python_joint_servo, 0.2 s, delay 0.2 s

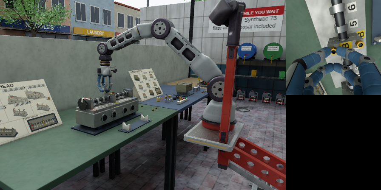R joints -9 42 70 4 67 -161, 961 116 202, 1 6 -100, -98 20 0, 7, tips 19 -11 146, 18 13 146, -18 5 144, -18 -6 144. Torso joints 391. Base. Camera 57 1088 441, 53 -83 -20, -84 -54 2
arm.servo_j([-0.149, 0.736, 1.225, 0.066, 1.163, -2.815])
arm.gripper.move(0.007)
arm.move_thumb(0.019, -0.011, 0.146)
arm.move_index(0.018, 0.013, 0.146)
arm.move_middle(-0.018, 0.005, 0.144)
arm.move_ring(-0.018, -0.006, 0.144)
torso.move(0.391)
base.move(0.000, 0.000, 0.000)

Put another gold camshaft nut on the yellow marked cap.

arm.servo_j([-0.147, 0.739, 1.224, 0.025, 1.123, -1.901])
arm.gripper.move(0.000)
arm.move_thumb(0.019, 0.002, 0.140)
arm.move_index(0.018, -0.007, 0.137)
arm.move_middle(-0.018, -0.009, 0.137)
arm.move_ring(-0.018, 0.007, 0.137)
